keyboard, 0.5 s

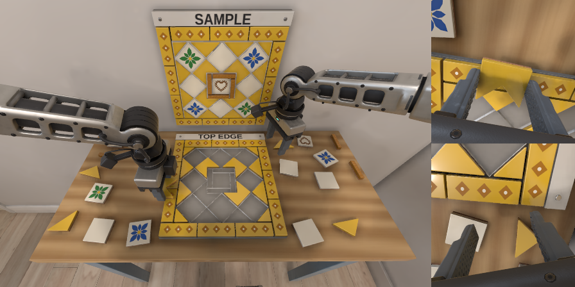R 187 441 387, -1 100 0, -32 0 95, 62. L -135 441 239, -1 100 0, 5 0 100, 54. Base. Head -1 49. Camera 503, 0 75 66, 100 0 0

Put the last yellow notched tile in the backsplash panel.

R> d102 f7 w48 e22 L> d87 f7 s1 q38 x10
